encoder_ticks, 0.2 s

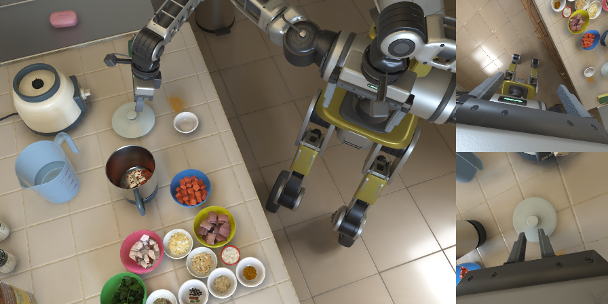R joints 69 115 -73 110 87 -71 -127, 287 -578 985, 24 -18 -95, -80 -59 -9, 25. L joints 154 4 -101 76 -27 101 -107, 276 -43 1292, 0 0 -100, 0 -100 0, 110. Torso joints 410. Camera 768 -75 1941, -42 -20 -88, -44 90 1
2839,3353,1214,3299,3038,1243,601,25,3799,2089,904,2917,1742,3194,829,110,410

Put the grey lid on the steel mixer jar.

2818,3311,1244,3261,2987,1216,590,25,3799,2089,904,2917,1742,3195,829,110,410
